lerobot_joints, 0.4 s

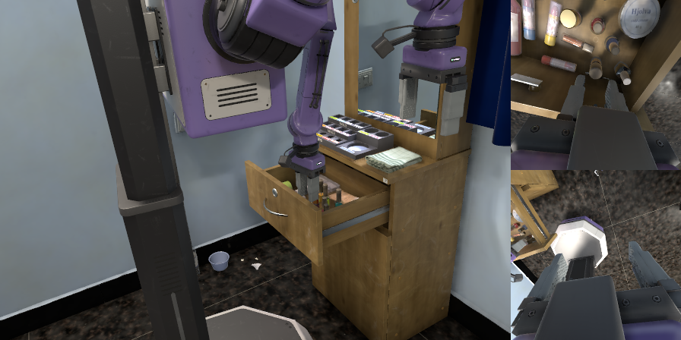R joints 154 47 26 135 -46 -69 77, 366 -214 919, 0 0 -100, 0 -100 0, 94. L joints 106 -19 8 117 11 14 19, 298 146 620, 0 0 -100, 28 -96 0, 33. Torso joints 699. Base. Camera -116 -764 1159, 26 87 -41, 94 -33 -9
{"right_j1.pos": 153.5, "right_j2.pos": 46.7, "right_j3.pos": 26.0, "right_j4.pos": 134.8, "right_j5.pos": -46.5, "right_j6.pos": -69.4, "right_j7.pos": 77.0, "right_grip.pos": 100, "left_j1.pos": 106.0, "left_j2.pos": -19.1, "left_j3.pos": 8.3, "left_j4.pos": 116.7, "left_j5.pos": 11.3, "left_j6.pos": 13.7, "left_j7.pos": 19.1, "left_grip.pos": 35, "t1.pos": 699.3, "forward.pos": 0.0, "left.pos": 0.0, "turn_left.pos": 0.0}

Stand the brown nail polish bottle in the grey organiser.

{"right_j1.pos": 153.4, "right_j2.pos": 46.7, "right_j3.pos": 26.1, "right_j4.pos": 134.7, "right_j5.pos": -46.4, "right_j6.pos": -69.4, "right_j7.pos": 77.0, "right_grip.pos": 100, "left_j1.pos": 102.3, "left_j2.pos": -19.0, "left_j3.pos": 7.1, "left_j4.pos": 113.6, "left_j5.pos": 10.9, "left_j6.pos": 14.1, "left_j7.pos": 18.8, "left_grip.pos": 35, "t1.pos": 699.2, "forward.pos": -0.1, "left.pos": 0.0, "turn_left.pos": 0.0}
